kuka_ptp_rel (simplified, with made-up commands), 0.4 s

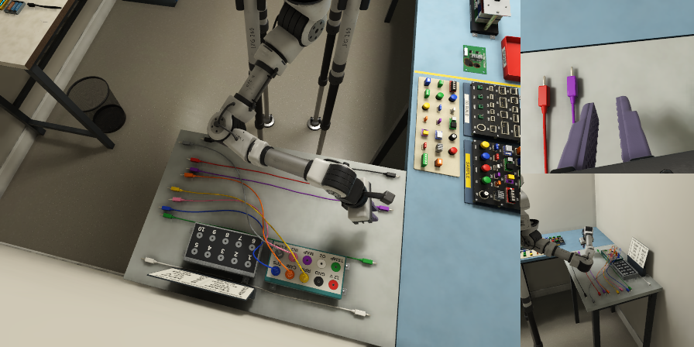R joints 45 64 -82 113 -102 73 -24, 701 220 79, 9 56 -82, 100 -6 7, 19. Torso joints 665. Base. Camera 967 -36 952, -39 -7 -92, -6 100 -5

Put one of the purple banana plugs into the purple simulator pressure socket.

PTP_REL {A1 7.44, A2 -12.31, A3 -5.90, A4 4.72, A5 -5.24, A6 -9.28, A7 0.19}
SET_torso({t1 -2.4})
